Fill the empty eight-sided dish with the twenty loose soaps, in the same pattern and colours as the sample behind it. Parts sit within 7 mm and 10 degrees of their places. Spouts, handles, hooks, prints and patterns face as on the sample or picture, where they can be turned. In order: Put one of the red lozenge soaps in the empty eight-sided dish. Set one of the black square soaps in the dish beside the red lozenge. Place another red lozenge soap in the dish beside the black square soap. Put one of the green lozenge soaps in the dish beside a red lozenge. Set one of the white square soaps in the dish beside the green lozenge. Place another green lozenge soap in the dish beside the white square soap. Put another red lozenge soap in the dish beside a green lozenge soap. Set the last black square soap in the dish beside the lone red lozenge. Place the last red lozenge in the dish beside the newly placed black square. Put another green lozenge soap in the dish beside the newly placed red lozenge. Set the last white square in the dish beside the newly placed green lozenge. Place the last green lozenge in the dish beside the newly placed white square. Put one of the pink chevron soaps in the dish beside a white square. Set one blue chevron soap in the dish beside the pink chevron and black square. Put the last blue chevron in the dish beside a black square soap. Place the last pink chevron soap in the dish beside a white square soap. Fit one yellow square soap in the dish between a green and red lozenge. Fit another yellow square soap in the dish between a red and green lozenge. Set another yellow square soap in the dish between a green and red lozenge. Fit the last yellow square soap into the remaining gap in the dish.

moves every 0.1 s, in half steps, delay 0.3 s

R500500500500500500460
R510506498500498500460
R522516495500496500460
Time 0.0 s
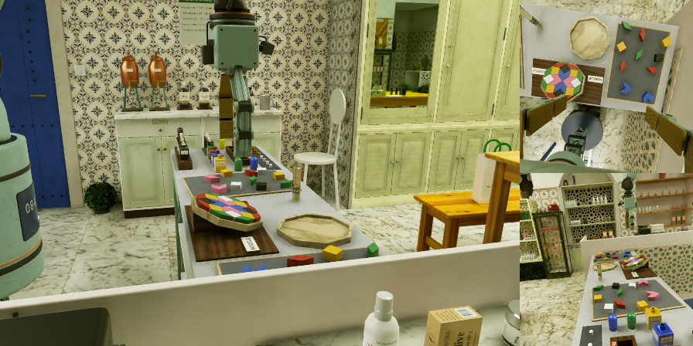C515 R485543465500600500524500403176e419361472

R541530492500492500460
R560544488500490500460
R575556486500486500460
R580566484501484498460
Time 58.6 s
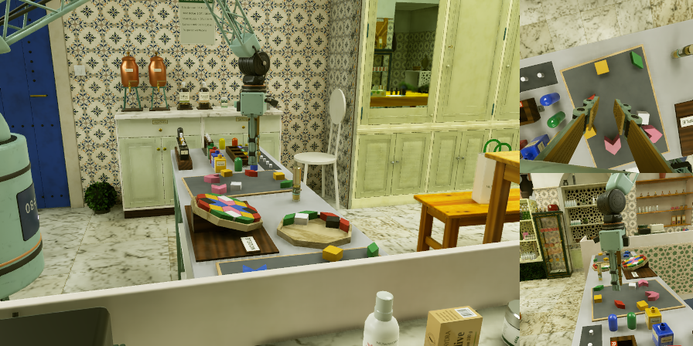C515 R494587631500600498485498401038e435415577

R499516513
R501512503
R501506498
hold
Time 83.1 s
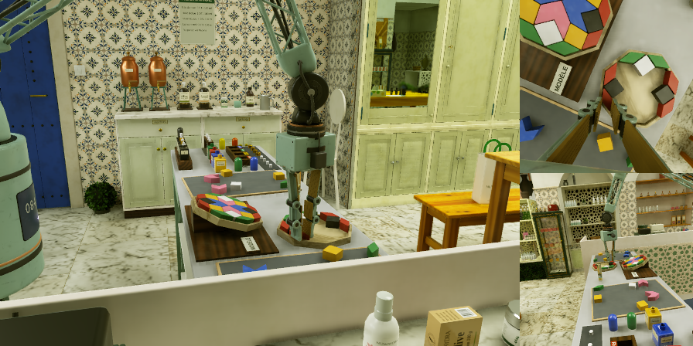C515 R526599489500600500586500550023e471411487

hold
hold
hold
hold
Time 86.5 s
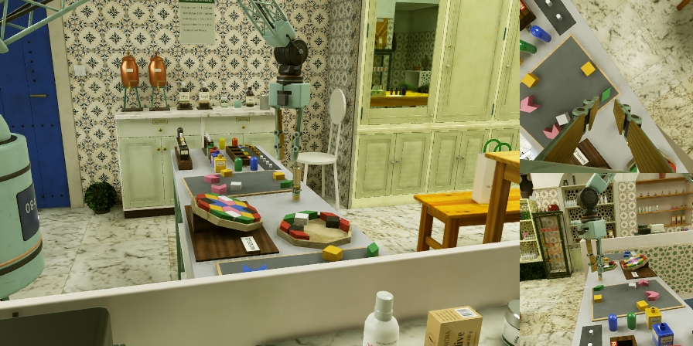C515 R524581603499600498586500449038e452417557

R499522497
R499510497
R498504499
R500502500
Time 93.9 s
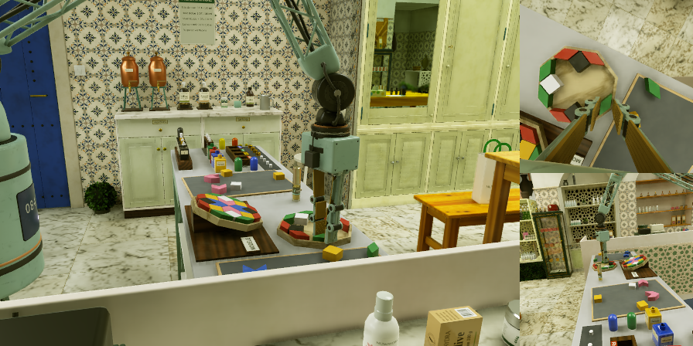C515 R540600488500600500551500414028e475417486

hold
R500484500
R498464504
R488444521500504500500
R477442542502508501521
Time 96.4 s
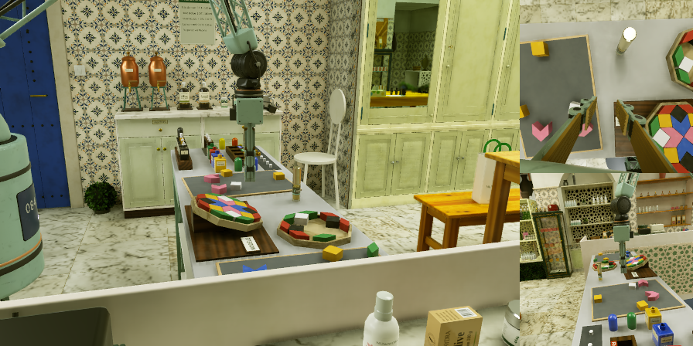C515 R489586580501600499503499400049e441398550

R475516546504506502500
R486520526504504502500
R495516511
R498512505
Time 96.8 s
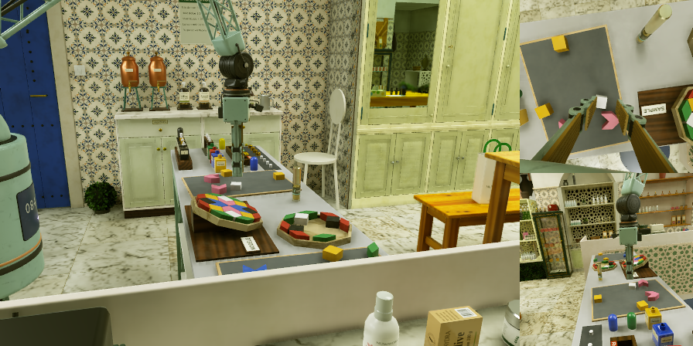C515 R480589595501600499495499400049e436400561

hold
hold
hold
hold
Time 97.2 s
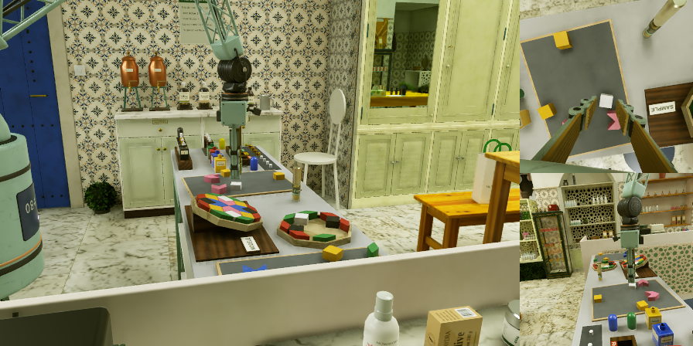C515 R479591596500600500495500400049e436402562

R500516500
R500532500
R500538500
R500530500
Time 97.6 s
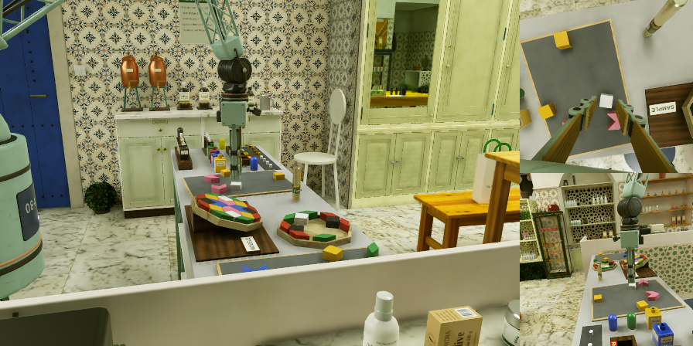C515 R479592596500600500495500400049e437403563

R500518500
hold
hold
R500498500500500500460
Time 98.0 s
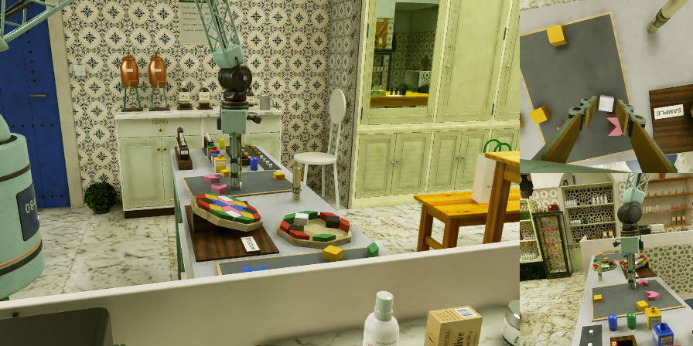C515 R480599596500600500495500400049e440408565

R500500500500500500460
R500500500500500500460
R500500500500500500460
R500500500500500500465
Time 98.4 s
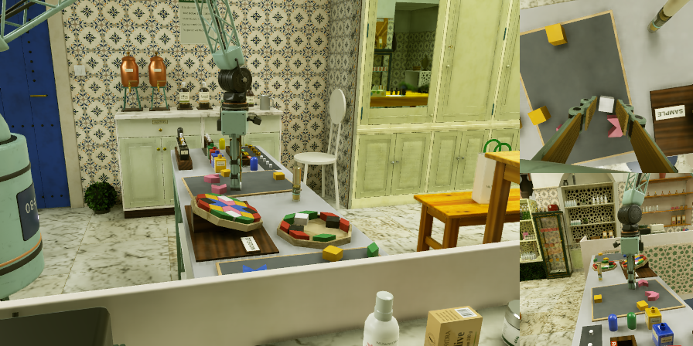C515 R480599596500600500495500400045e440408565

hold
hold
hold
R500484500
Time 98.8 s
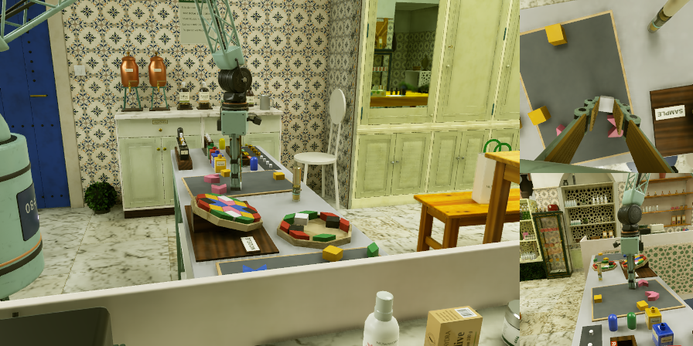C515 R480599596500600500495500400033e440408565

R501464498
R509444484500494500500
R522438466499486502500
R539454439499476502500
R555480417499470502500
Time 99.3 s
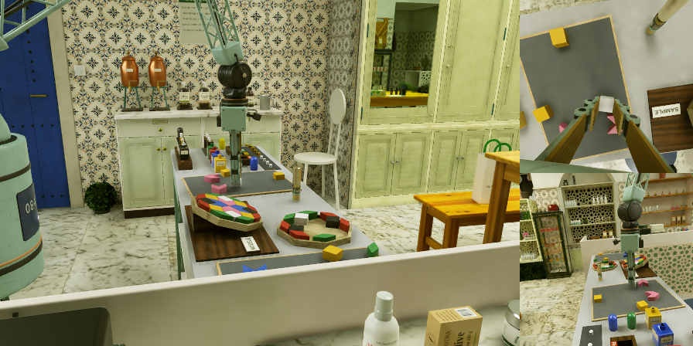C515 R480592595501600500496500400033e437403562

R562498407499466502500
R560500406500464500500
R560500406499464497500
R560502406497464497500
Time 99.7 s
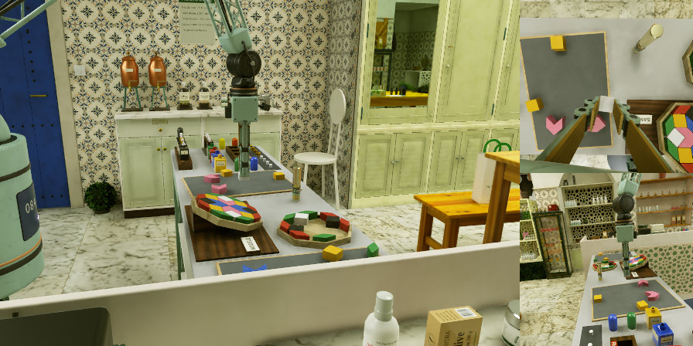C515 R490586580499600501517501401033e442398549

R560502406496464498500
R560500406496466498500
R561500405496466498500
R560500406497464497500
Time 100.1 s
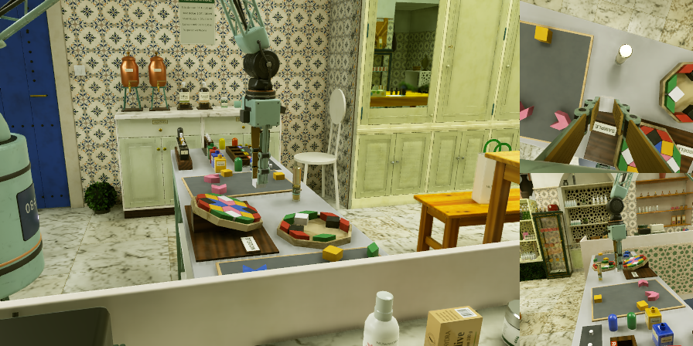C515 R503586560499600501543501410033e451399535

R562500407499464497500
R562500407499464497500
R562500407496464498500
R558500406496464498500
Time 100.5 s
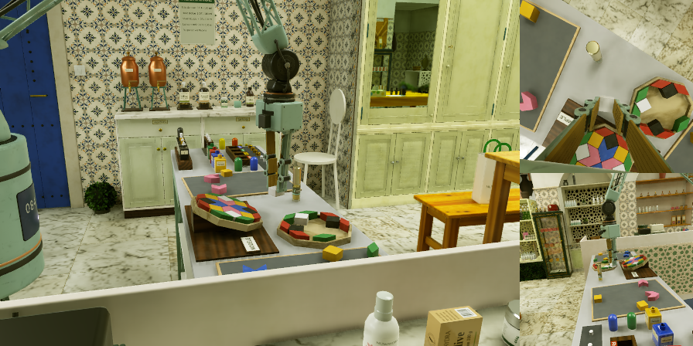C515 R516586540499600501565501424033e458401520

R560500406497466497500
R560500406499466497500
R561500409499464497500
R559502408497464497500
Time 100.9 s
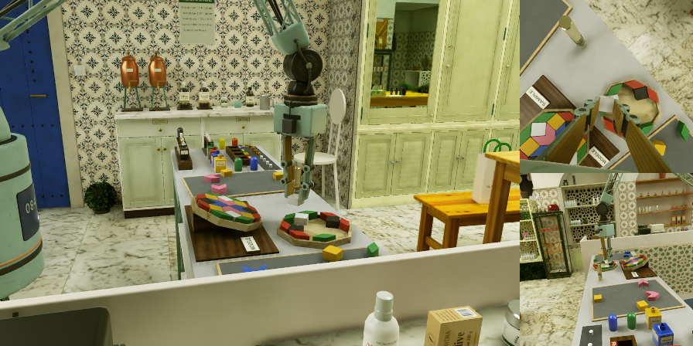C515 R529586520499600501583501444033e464404507

R552508420497470497500
R542514436497476497500
R529520456497484497500
R516522474496490498500
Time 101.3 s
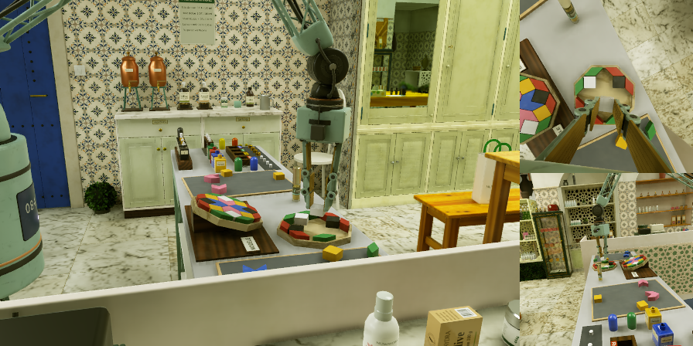C515 R541587501499600501594501467033e469409494

R507520490
R503510499
hold
R499502502
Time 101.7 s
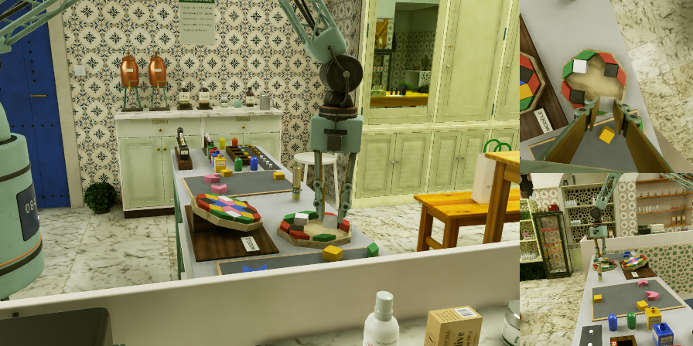C515 R545591495499600500597501475033e472414490

hold
hold
hold
R502510501
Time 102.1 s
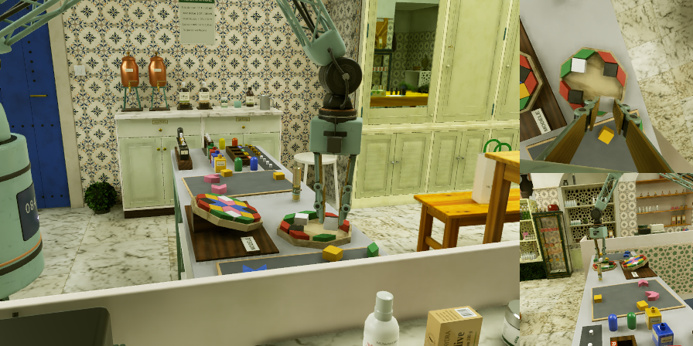C515 R545592495500600500597500475033e473414490

R501520503
R499526502
R497522501501500498500
R498520499
R501518498
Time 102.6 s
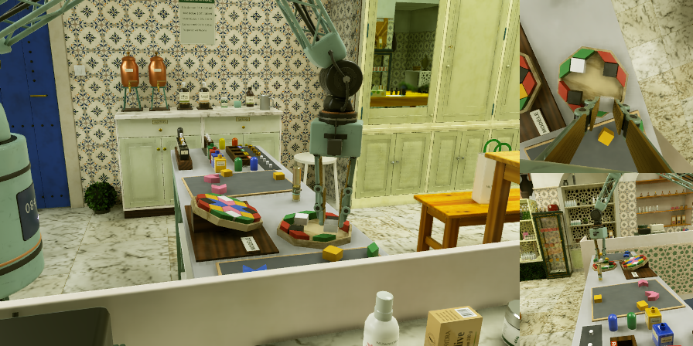C515 R545594495499600500597500475033e474417491

R501514498
R501508498
R500504500
R500502500500500500510
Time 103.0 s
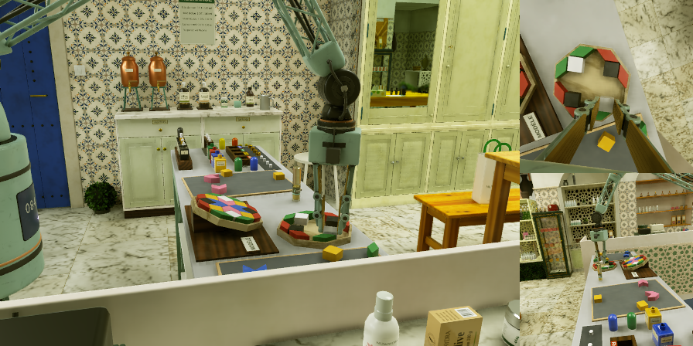C515 R545599495500600500597500475033e475419490

R500502500500500500505
hold
hold
hold
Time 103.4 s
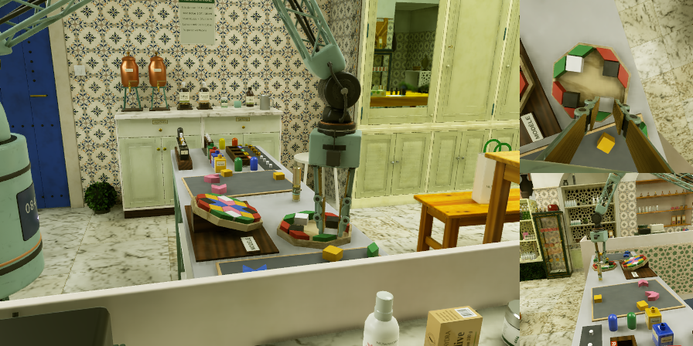C515 R545599495500600500597500475039e476419490

hold
R500484500
R501466498
R515444487500508500500
R530438472499518502500
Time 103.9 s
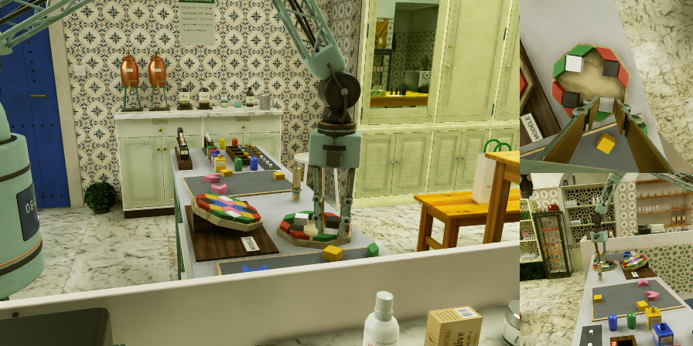C515 R545599495500600500597500475039e475418490

R546456457501528503500
R556480449502534501500
R562498445500538500500
R561500444498536499500
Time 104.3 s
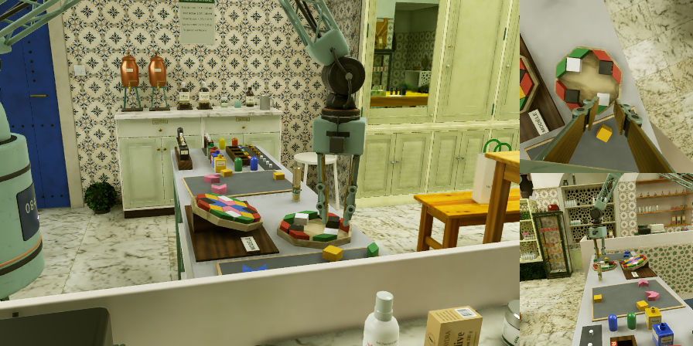C515 R549588491500600500594500466039e473414486

R555506450498532499500
R546512457499528497500
R533520471499520497500
R519522482499512497500
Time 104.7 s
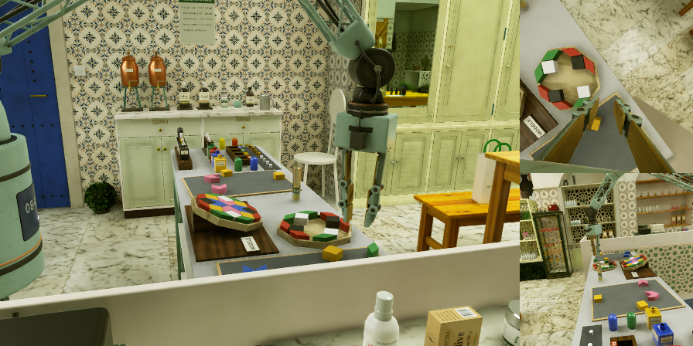C515 R562587480499600500582501443039e478422479

R510518492
R503512497
hold
R498504499
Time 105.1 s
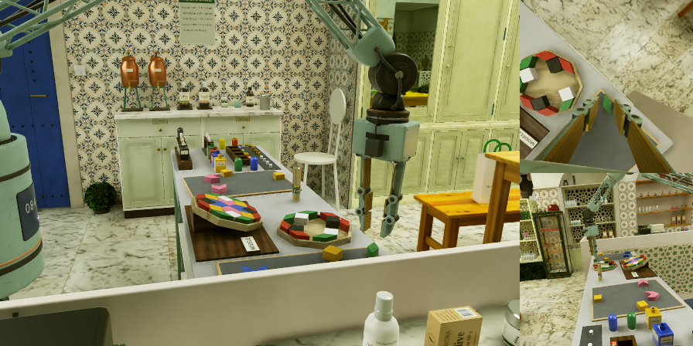C515 R568591474499600501574501433039e481428476

hold
R500500500
hold
hold
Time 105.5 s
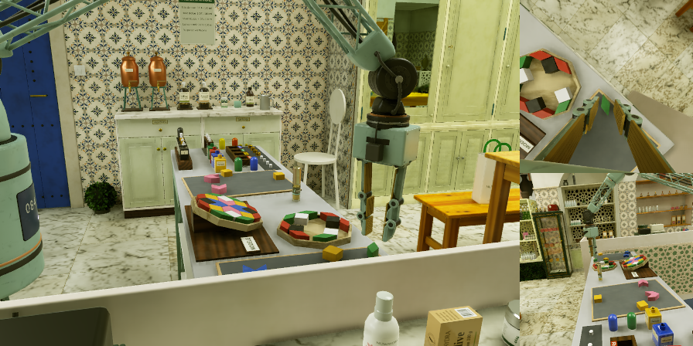C515 R568592474500600500574500433039e480428476

R500516500
R500532500500502500500
R500538500
R500530500
R500516500
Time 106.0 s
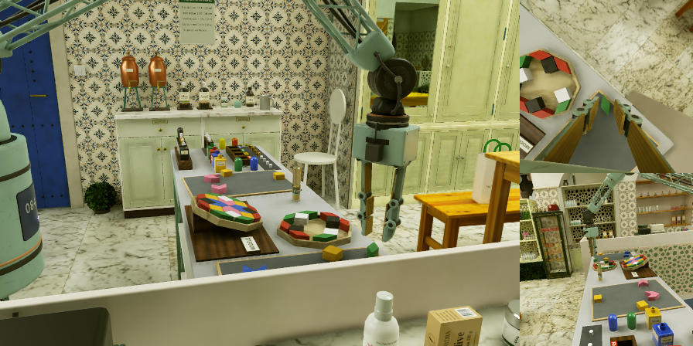C515 R568593474500600500574500433039e482430476

R500508500
hold
R500500500500500500461
hold
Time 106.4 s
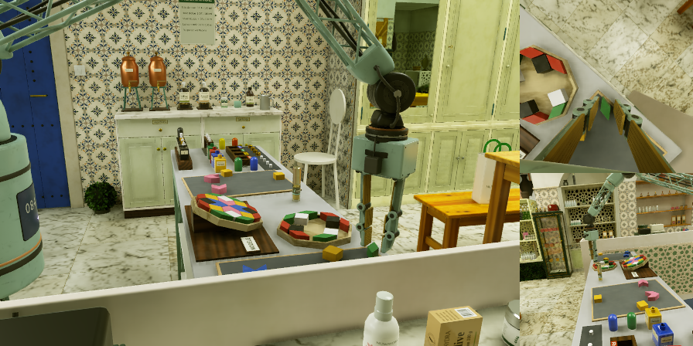C515 R568599474500600500574500432039e483433476

hold
hold
hold
hold
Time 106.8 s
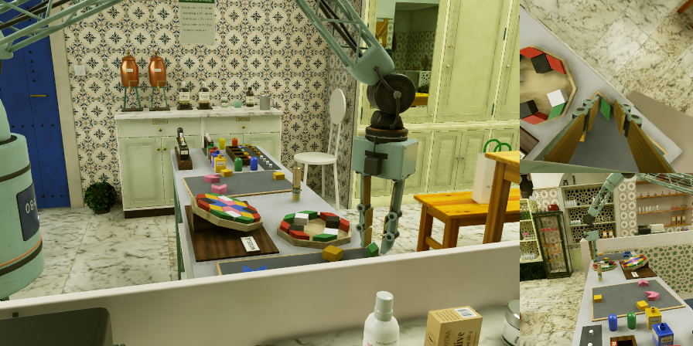C515 R568599474500600500574500432030e483433476

hold
hold
R500484500
R498464504
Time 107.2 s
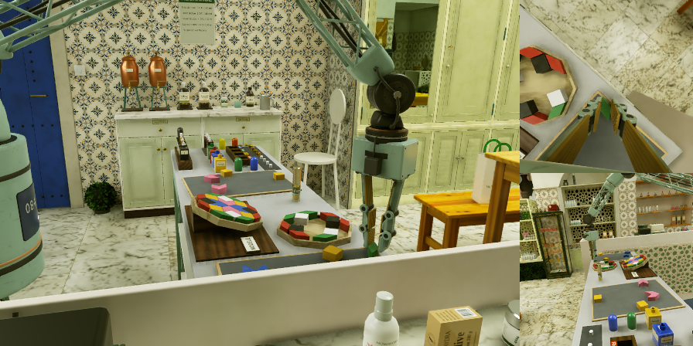C515 R568599474500600500574500432023e483433476

R490442517500506500500
R482438536500514500500
R469454563499522502500
R460480583499528502500
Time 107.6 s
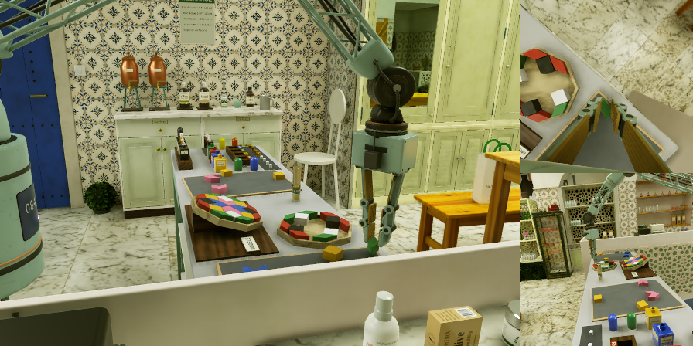C515 R567593475501600500573500431023e480428477

R459504585499528502500
R464512569501524503500
R477520547503518503500
R486524526503510503500
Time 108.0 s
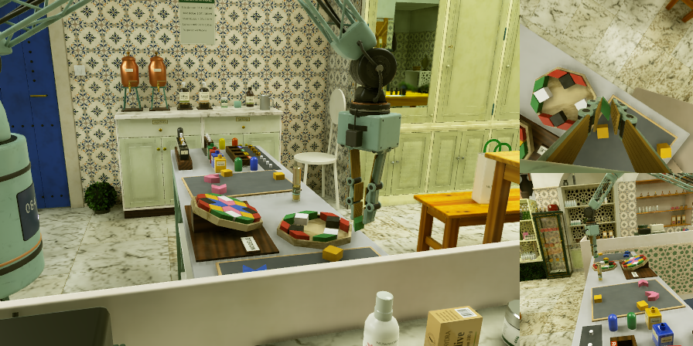C515 R560587490501600499558498419023e476419487

R495518511502504501500
R498512504
hold
R500502500
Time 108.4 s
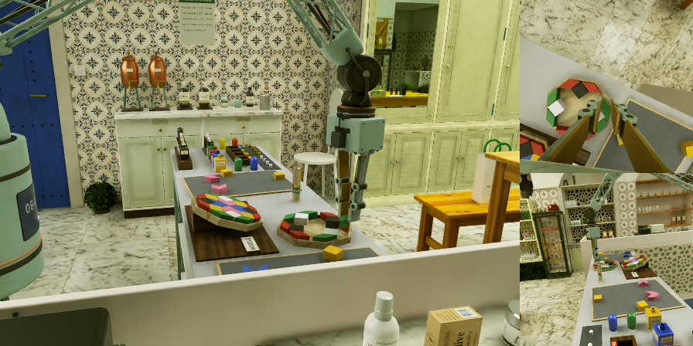C515 R556591497500600499551500414023e476420492

hold
hold
R500510500
R500520500
R499526502
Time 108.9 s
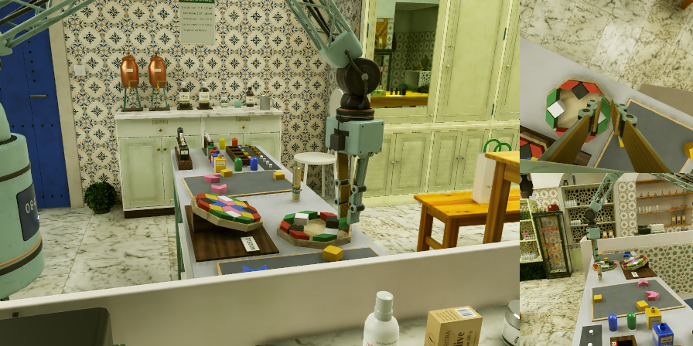C515 R556592497500600500551500414023e476420492

R497522503
R497520501
R501520498
R501514498
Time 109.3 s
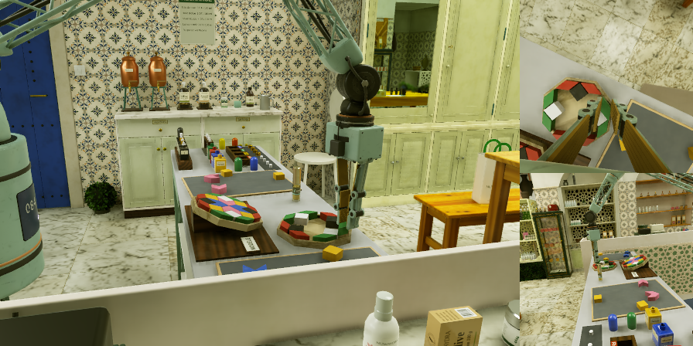C515 R556596498500600500551500414023e478423492

R503508499
R503504499
R503502499500500500510
R503502499500500500505
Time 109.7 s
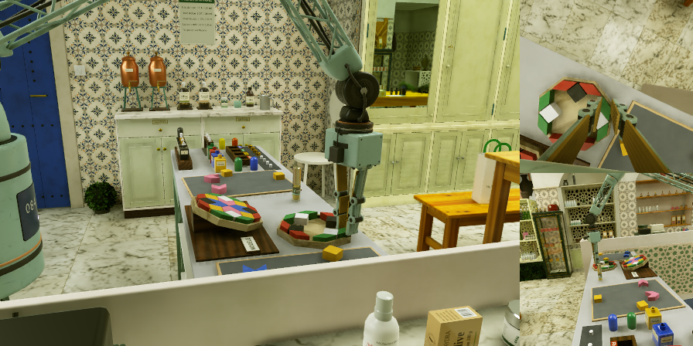C515 R556599497500600500551500414023e479425492

hold
R500502500
hold
hold
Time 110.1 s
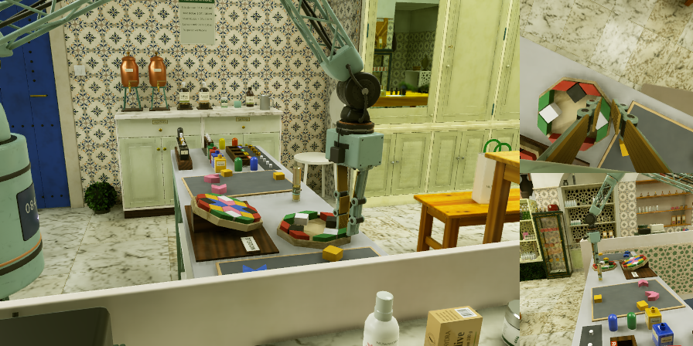C515 R556600497499600500551500414032e479426492

hold
hold
R500484500
R497464503
R484444517500494500500
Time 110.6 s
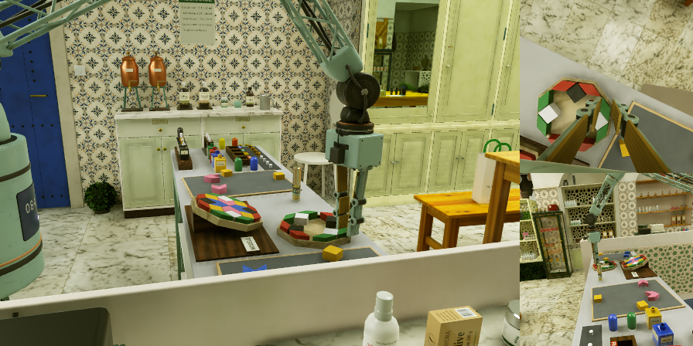C515 R556600497500600500551500414028e479426492

R467442533500488500536
R447456555500482500500
R432476568499476502500
R426492576499472502500
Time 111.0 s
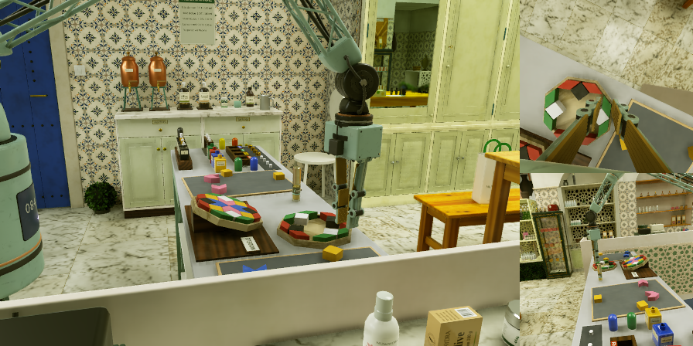C515 R554592500500600500553500416028e474417494

R426496576501472503500
R424500575501472503500
R426502576501472503500
R425502578500472504500
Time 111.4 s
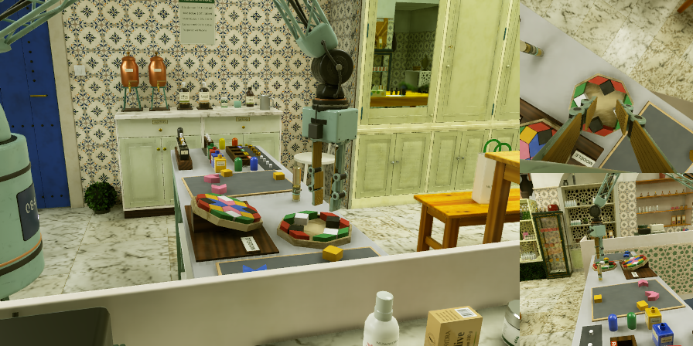C515 R540587514501600500568499426062e467408504

R426500576500472504500
R426500576501472503500
R424500575501474503500
R426500576503474503500
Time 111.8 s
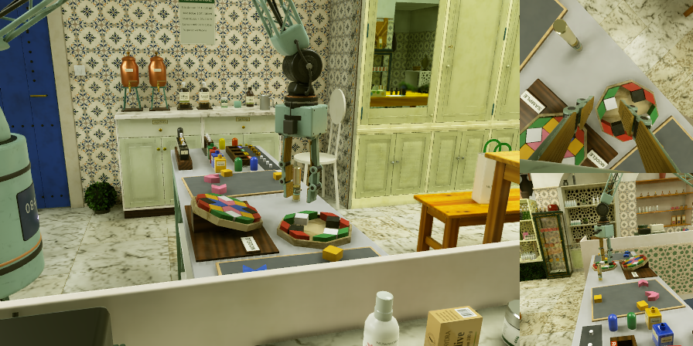C515 R524587530501600499581498442064e460402516

R426500576503472503500
R424500575501472503500
R425500578501472503500
R425500578501472503500
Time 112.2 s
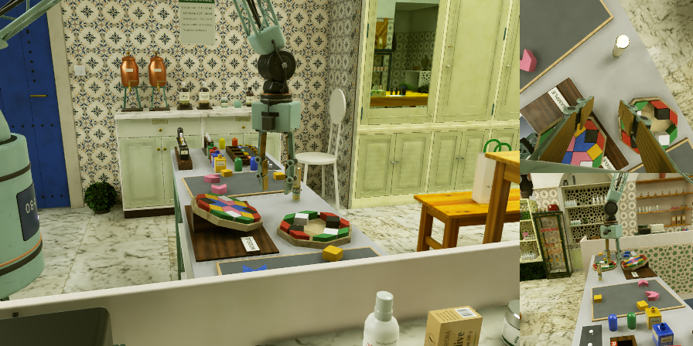C515 R508587546501600499591498459064e453398528

R426500576503474503500
R426500576503474503500
R426500576501472503500
R425500578501472503500
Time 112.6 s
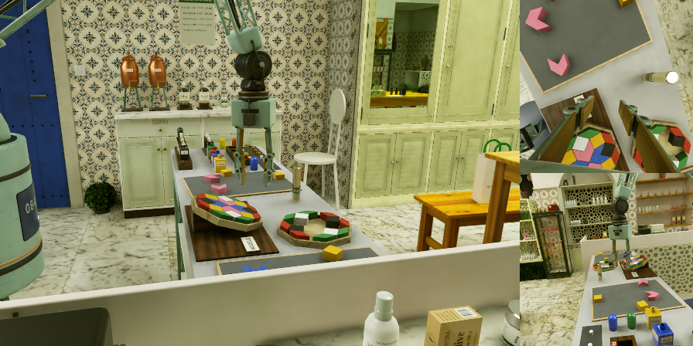C515 R492587563502600499598498479064e444396541

R426502576501472503500
R433506564503476503500
R447510555503480503500
R464516536503488503500
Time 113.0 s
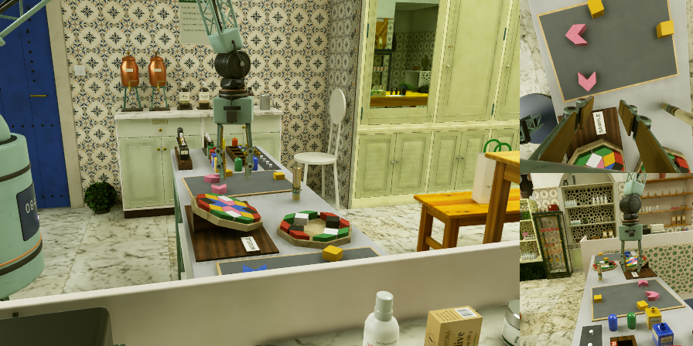C515 R476587579502600499600498499064e435394554

R478520523501492503500
R491518509
R498512504
hold
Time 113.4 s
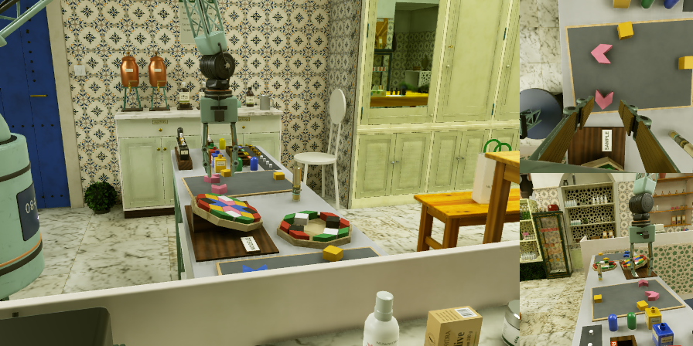C515 R466589589501600499599499512064e431396562

R500502500
R500500500502500501500
hold
hold
